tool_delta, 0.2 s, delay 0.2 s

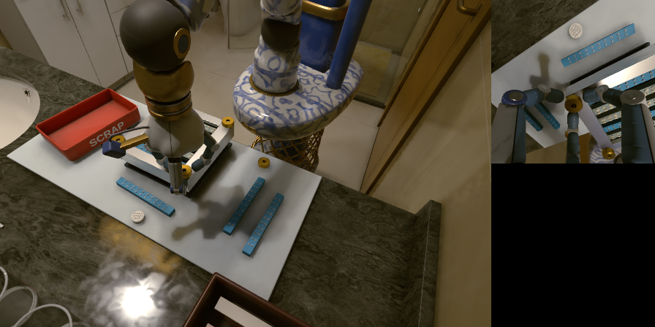R -95 399 303, -1 100 -1, -6 1 100, 31, tips 0 -24 133, 21 12 133, -20 12 133. Camera 481, 3 77 64, 100 -4 0

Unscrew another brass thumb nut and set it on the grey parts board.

R500500500500500500477t500505499i493496499m506496498
